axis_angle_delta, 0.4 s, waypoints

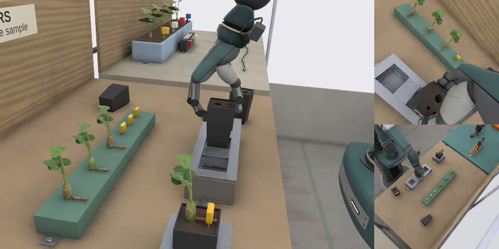R 421 14 945, -34 -2 -94, 94 3 -34, 53, tips 16 12 124, 21 80 125, 4 81 125. Base. Camera 372 654 1199, 16 -90 -41, -98 -20 5

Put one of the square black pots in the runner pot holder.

position: 0.2 0.1 -3.8; rotation: 0.11 -0.98 0.17 1.3; gripper: 3.8; thumb: 0.0 1.5 -0.2; index: -0.1 -1.1 -0.1; middle: 0.0 -0.7 -0.1
base: 0.0 0.0 0.0
